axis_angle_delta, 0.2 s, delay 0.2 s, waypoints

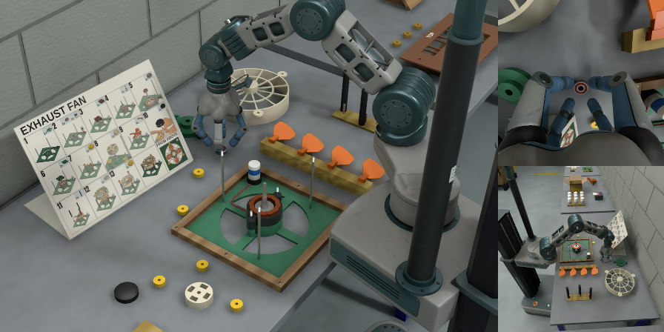R 622 83 836, 0 0 -100, -71 70 0, 41, tips 0 -30 157, 30 0 157, 0 30 157, -30 0 158. Base. Camera -609 1089 2024, 58 -52 -63, -67 -74 0

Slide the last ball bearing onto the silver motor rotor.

position: 0.0 0.0 -1.6; rotation: -0.08 -0.77 0.63 0.4; gripper: 4.2; thumb: 0.0 -0.1 0.0; index: 0.0 0.0 0.0; middle: 0.0 0.0 0.0; ring: 0.0 0.0 0.0
base: 0.0 0.0 0.1
